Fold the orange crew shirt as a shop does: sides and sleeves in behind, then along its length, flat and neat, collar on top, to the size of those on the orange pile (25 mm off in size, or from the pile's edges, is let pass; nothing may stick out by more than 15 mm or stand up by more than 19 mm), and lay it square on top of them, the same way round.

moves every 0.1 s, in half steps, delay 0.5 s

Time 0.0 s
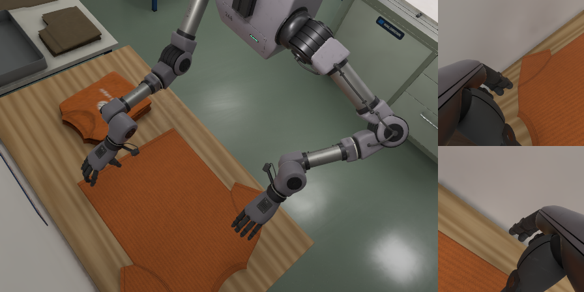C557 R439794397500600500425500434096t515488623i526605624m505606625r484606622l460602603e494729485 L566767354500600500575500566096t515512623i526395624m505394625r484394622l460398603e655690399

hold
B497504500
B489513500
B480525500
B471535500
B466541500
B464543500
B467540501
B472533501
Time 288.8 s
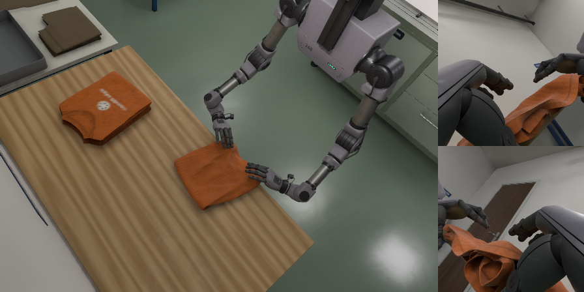C557 R561840468517550415510413451096t515488623i526604625m505606625r484607622l460602603e592785561 L591841435418550527547587484096t515512623i526396625m505393625r484393622l460398603e684784454

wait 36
R498500504t500501500i500499500m500499500r500498500 Lt500494501i500501500m500502500r500502500l500501501
R496502506t500504502i500496501m500496500r500495500l501497502 Lt500491501i500504500m500505500r500505500l501503502
R496502506i500496500m500495500 L502502500t500491501i500504500m500506500l501504502
R498500504t500507501i500499499m500495500r500496500 L504500498t500493500i500501499m500506500r500504500l501504502
R500498502i500502499m500495500r500496500l501498501 L504498498t500493500i500498498m500506500r500504500
R500496502i500504498m500495500r500496500l501498501 L504496500t500493500i500496498m500506500r500504500
R498494504i501506498m500495500r500496500 L502494500t500493500i501494498m500506500r500504500
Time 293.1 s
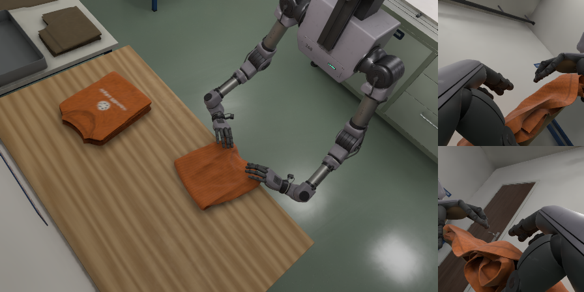C557 R561841469517550415510413451096t515489623i525600626m505605625r484604622l460601604e592784561 L591841434418550527547587484094t515507624i525400626m505395625r484396622l460399604e684784454

R498494504t500501500i501509498m500495500r500496500 L502494498t500493500i501491497m500505500r500504500
R500494504m500495500r500496500l500498501 L504494498t500493500m500506500r500504500
R500492504t500501499m500495500r500496500 L504492498t500494500m500505500r500504500
R500492504t500504500m500495500r500496500l500498501 L504492500t500495500m500505500r500504500
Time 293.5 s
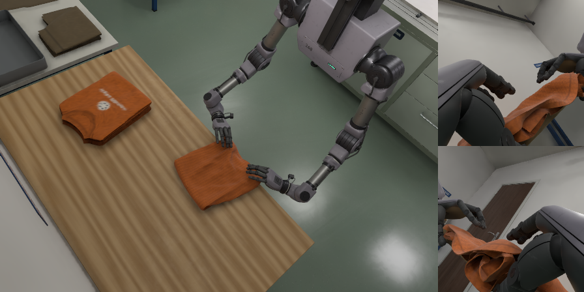C557 R561840470517550415510413451086t515495624i525595627m505598625r485599622l461598606e592784562 L592840434418550527547587484078t515498624i525405627m505403625r485401622l461403606e685784454

R498492502t500505500m500495500r500496500l501496501 L502492500t500496500m500505500r500504500
R500492502t500505500m500495500r500495500l501496502 L502490498m500505500r500504500
R500490502t500504500m500495500r500495500l500498501 L504490498t499497500m500505500r500505500l499497499
R500490504t500504500m500495500r500495500l501497501 L504492500m500505500r500504500
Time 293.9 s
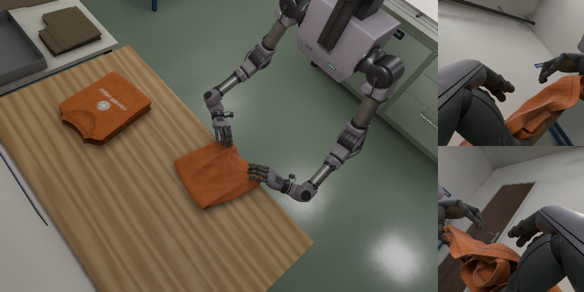C557 R561839471517550415510413451085t515497624i525601626m505592625r485594622l462596606e593784564 L593839434418550527547587484069t515490624i525401626m505410625r485406622l461403606e687784454

R500492504t500504500m500495500r500495500l501494501 L504492500t500498500m500505500r500505500
R498492504t500504500m500495500r500495500l501497501 L502492500t500498500m500505500r500505500
R498494502t500504500m500495500r500495500l501496501 L502494498t500498500m500505500r500505500
R500494502t499504500m500495500r500495500l501494500 L502494498t500498500m500505500r500505500
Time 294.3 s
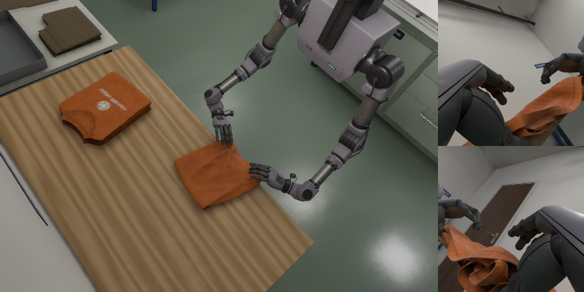C557 R560837471517550415510413451076t515503625i526602626m505586625r486588622l462592608e593784565 L593837434418550527547587484062t515486624i525401626m505416625r485411622l461402605e689784455

R500496502t499504500m500495500r500495500l501495500 L504496498m500505500r500505500
R500498504t500504500m500495500r500495500l501497500 L504498500t500498500m500505500r500505500
R500500504t500504500m500495500r500495500l501496500 Lm500504500r500505500
R498502504t500504500m500495500r500495500 L502500500t500498500m500504500r500505500
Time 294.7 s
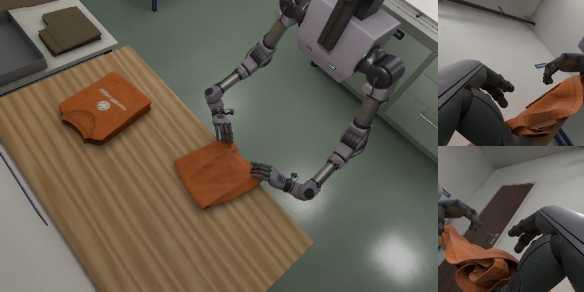C557 R560835472517550415510413451069t516507625i526602626m505580625r486583622l463588609e594784567 L594835434418550527547587484058t515484624i525401626m505421625r486416622l461401605e690784456

R498502504t500504500m500495500r500495500l501496500 L504502498m500504500r500505500
R500504502t500504500m500495500r500495500l501496500 L504504498t500498500m500504500r500505500
R500506504t500504500m500495500r500495500l501496500 L504506498m500504500r500505500
R500504504t500504500m500495500r500495500l501496500 L504506500t500498500m500504500r500505500
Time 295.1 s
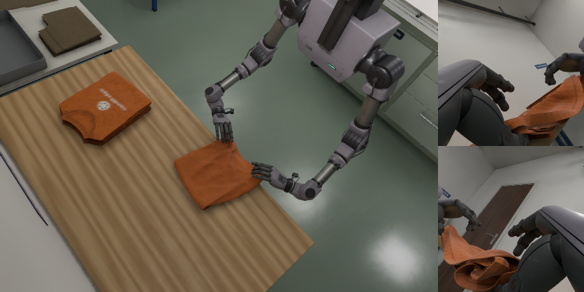C557 R560834473517550415510413451061t515512625i526602626m505573625r487576622l465581610e594784568 L594835433418550527547587484052t515481624i525401626m505428625r487423622l461401605e692783456

R498504504t500504500m500495500r500495500l501496500 L502506500t500498500m500504500r500506500
R500506502t500504500m500495500r500495500l501496500 L502506498m500504500r500506500
R498506502t500504500m500495500r500495500l501496500 L502506498t500498500m500504500r500506500
R500506502t500504500m500495500r500495500l501495500 L504504498t500498500m500504500r501506500
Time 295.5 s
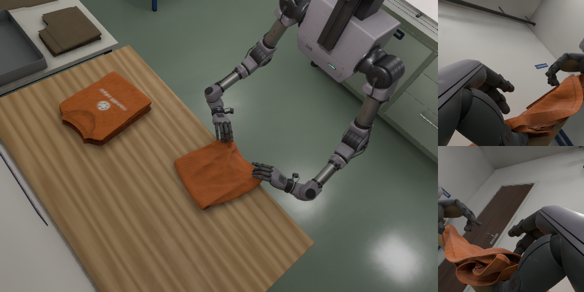C557 R560835473517550415510413451053t515516625i526602626m505567625r487570622l466575610e594784568 L595835433418550527547587484048t515480624i525401626m505433625r487429622l461401605e692783455

R500506504t500504500m500494500r500495500l501495500 L504504500t500498500m500505500r501506500
R500504502t500504500m500494500r500494500l501495500 L502506500t500498500m500505500r501506500
R498504502t500505500m500494500r500494500l501495500 L502506498t500498500m500505500r501506500
R498506504t500505500m500494500r501494500l501494500 L502506498t500498500m500505500r501506500
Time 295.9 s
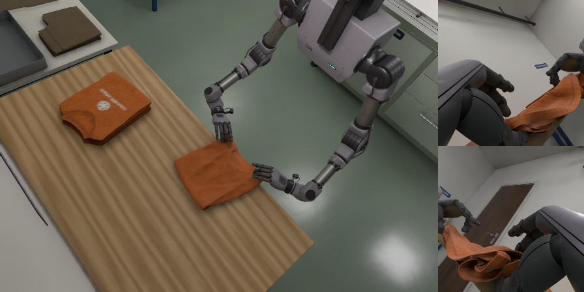C557 R560837474517550415510413451046t515521625i526602626m505561626r488564622l467570610e593784567 L596837433418550527547587484044t515478624i525400626m505438625r488436622l461401605e691783455

R500506504t500505500m500494500r501494500l501494500 L504506500t500498500m500505500r501506500
R500504502t500505499m500494499r501494500l501494500 Lt500497500m500505500r501506499
Rt500505500m500495499r501494500l501494500 Lm500505500r500506499
Rt500505500r500495499l501494500 Lt500497500m500505500
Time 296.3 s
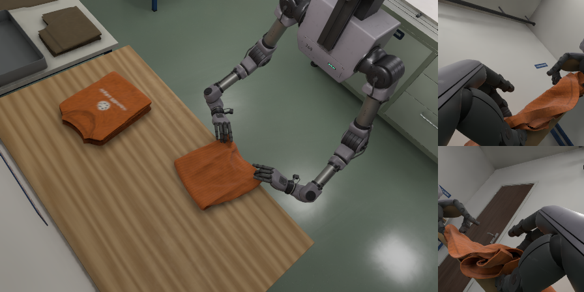C557 R560838475517550415510413451038t515525625i526602626m505554626r488557622l468564610e592784567 L596838433418550527547587484039t515476624i525400626m505444625r488444622l461401605e691783454

Rt500505500l501494500 Lt500497500r500502500
Rt500507499l501494500 Lt500497500
Rt500508499 Lt500497500
Rl501497499 Lt500497500
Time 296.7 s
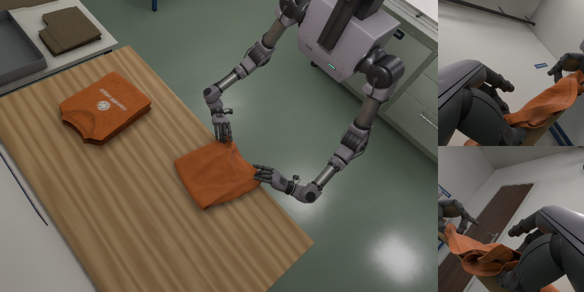C557 R560838475517550415510413451032t515529625i526602626m505550627r489550622l470557610e592784567 L597839433418550527547587484033t515473624i525400626m505450625r489451621l461401605e690783454

Rt501504499i500501500r499509501l499507500
Rt501508498i500498501m500493497r498522500l496521500 Lt500497500
Rt501513496i500495501m500492496r498520500 Lt500497500
Rt501514496i500494502
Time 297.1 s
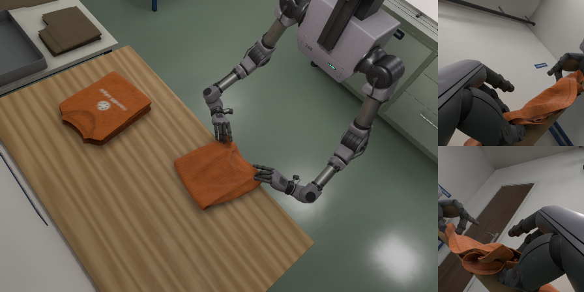C557 R560838475517550415510413451029t515532625i526602626m505551628r489547621l471550610e592784567 L597839433418550527547587484028t515470624i525400626m505453625r489453621l461401605e690783454

Lt500497500
Lt500496500
Rm500490495
R498492498502500496500t501511496 L498492498504500496500t500496500
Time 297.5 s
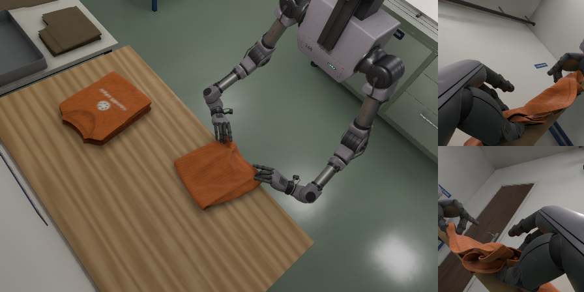C557 R560838475517550415510413451026t515534625i525599627m505552628r488565622l468566610e592784567 L597839433418550527547587484025t515467624i525400626m505453626r489453621l461401605e690783454

R494480496508500490500 L494480494508500492500t500495499
R490472494510500488500 L492472492510500490500t499494499
R488468492510500488500 L490468492512500488500
R488468490510500486500 L488468492512500488500
